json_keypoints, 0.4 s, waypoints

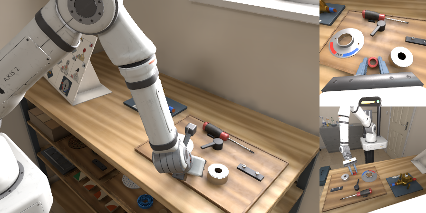R 517 -269 29, 66 22 -72, 33 -94 2, 30. Base. Camera -15 -664 639, 61 60 -52, 70 -72 -1
{"arm": {"points": [437.3, -294.9, 115.3, 508.2, -244.9, 28.7, 524.8, -292.2, 29.4]}, "base": [0.0, 0.0, 0.000]}

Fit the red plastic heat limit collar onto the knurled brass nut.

{"arm": {"points": [456.8, -265.6, 158.2, 531.5, -226.5, 72.2, 539.0, -245.0, 72.6]}, "base": [0.1, 0.0, 0.000]}
